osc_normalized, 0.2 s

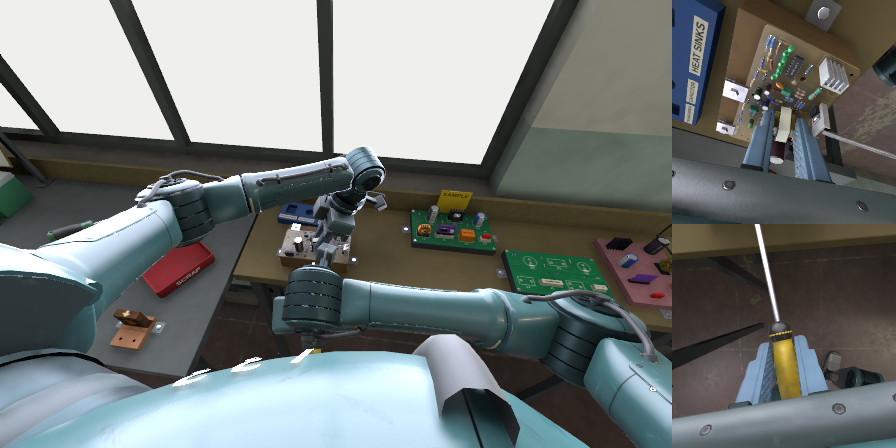R 289 131 885, 24 15 -96, 38 -93 -5, 22. L 474 192 872, -16 37 -91, -92 -39 0, 20. Base. Head 19 48. Camera 104 26 1380, 63 22 -75, 33 -95 0

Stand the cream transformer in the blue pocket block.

[0.000, 0.000, 0.000, 0.000, 0.000, 0.000, 1.00, -0.001, 0.002, 0.038, -0.035, -0.026, -0.001, 1.00, 0.000, 0.000, 0.000, 0.000, 0.000]
